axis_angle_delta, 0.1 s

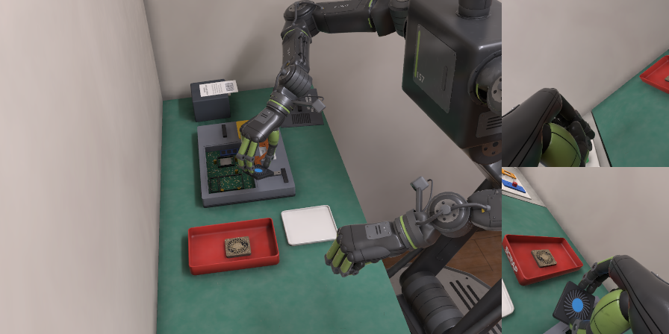R 483 -96 912, 24 15 -96, 86 43 28, 40, tips 14 19 124, 23 73 125, 6 75 125, -10 42 56, -22 42 51. L 447 341 977, 40 -12 -91, -88 25 -42, 0, tips 22 -44 81, 17 -48 125, 6 -44 74, -10 -40 66, -22 -39 60. Base. Camera 727 1036 1769, -16 -79 -60, -96 25 -8

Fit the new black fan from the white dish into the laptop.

right position: 1.3 -1.9 0.0; rotation: -0.12 0.40 -0.91 9.4; gripper: 2.6; thumb: 0.1 1.2 -0.2; index: 0.0 -0.4 -0.1; middle: 0.0 -0.6 -0.2; ring: 0.0 0.0 0.1; little: 0.0 0.0 0.1
left position: 0.0 0.0 0.0; thumb: 0.0 -0.1 0.0; index: 0.0 0.0 0.0; middle: 0.0 0.0 0.0; ring: 0.0 0.0 0.0; little: 0.0 0.0 0.0
base: 0.0 0.0 0.0
